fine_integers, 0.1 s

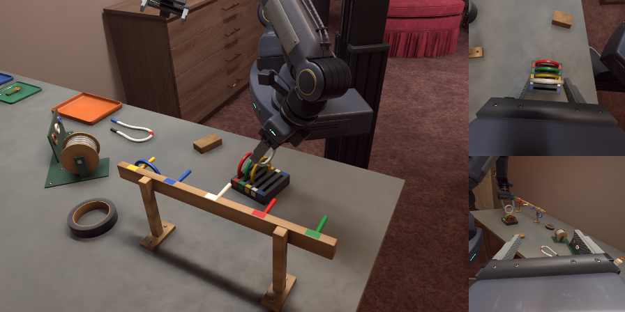R 430 -76 273, 12 99 -11, 93 -8 36, 110. L 208 461 115, 36 -39 -85, -73 -68 0, 69. Camera 322 1131 580, -5 -81 -58, -99 10 -6
42960,-7556,27260,-11877,-15290,-14932,11000,20802,46053,11473,25822,-11291,7457,6876

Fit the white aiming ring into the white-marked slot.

42955,-7551,27265,-11868,-15291,-14946,11000,20806,46048,8920,25828,-11452,7356,5890
